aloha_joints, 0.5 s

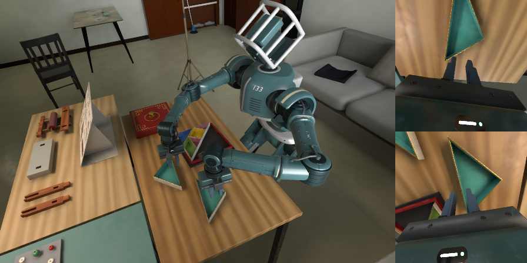R joints 87 -8 -87 45 -95 90 -33, 550 62 69, 0 1 -100, 100 -7 0, 24. L joints 94 62 -90 100 -87 93 -59, 460 321 115, -1 -1 -100, -99 13 1, 24. Torso joints 278. Base. Camera 674 811 858, -25 -73 -63, -92 38 -8
[1.636, 1.076, -1.563, 1.743, -1.517, 1.631, -1.034, 0.22, 1.512, -0.136, -1.510, 0.792, -1.655, 1.573, -0.579, 0.22, 0.278, 0.000, 0.000, 0.000]

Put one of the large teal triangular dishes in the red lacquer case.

[1.636, 1.076, -1.563, 1.743, -1.517, 1.631, -1.025, 0.22, 1.449, -0.137, -1.543, 0.776, -1.682, 1.510, -0.590, 0.22, 0.278, 0.000, 0.000, 0.000]
